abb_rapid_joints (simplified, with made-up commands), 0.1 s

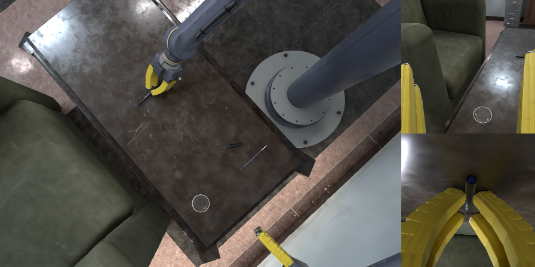R joints 26 4 -24 34 42 -23 -22, 672 -152 17, 59 24 -77, -38 93 0, 6. L joints -1 34 3 72 -68 65 -120, 557 415 299, 74 -67 -7, -67 -74 4, 110. Camera 579 149 982, -2 -9 -100, -95 31 -1
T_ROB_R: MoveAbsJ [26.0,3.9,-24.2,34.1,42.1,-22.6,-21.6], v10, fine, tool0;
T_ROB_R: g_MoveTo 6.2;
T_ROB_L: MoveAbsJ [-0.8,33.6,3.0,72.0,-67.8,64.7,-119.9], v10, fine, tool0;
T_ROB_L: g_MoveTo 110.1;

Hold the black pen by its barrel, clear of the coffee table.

T_ROB_R: MoveAbsJ [19.0,5.0,-21.3,45.2,35.1,-27.0,-14.9], v500, fine, tool0;
T_ROB_R: g_MoveTo 7.1;
T_ROB_L: g_MoveTo 110.2;
